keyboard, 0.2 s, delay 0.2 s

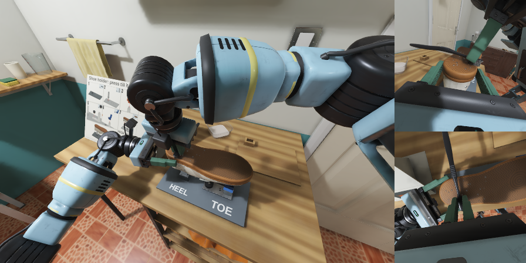R -54 289 272, 7 96 25, 92 3 -38, 12. L -66 326 295, 99 1 -14, -14 2 -99, 76. Base. Camera 467, 0 64 77, 100 0 0

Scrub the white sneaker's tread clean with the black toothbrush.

R> d8 w16 x12 L> x10
